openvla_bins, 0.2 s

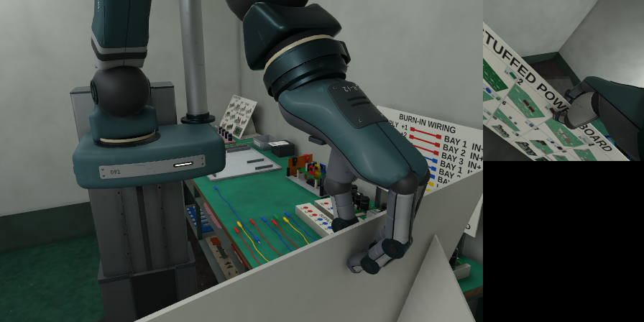R 96 74 293, -1 93 36, 56 30 -77, 0, tips 17 38 124, 24 50 124, 8 50 125. Base. Camera 1527, -3 -94 -33

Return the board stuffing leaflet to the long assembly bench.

123 110 128 126 128 128 0 129 128 128 128 128 128 128 127 127 128 128 128
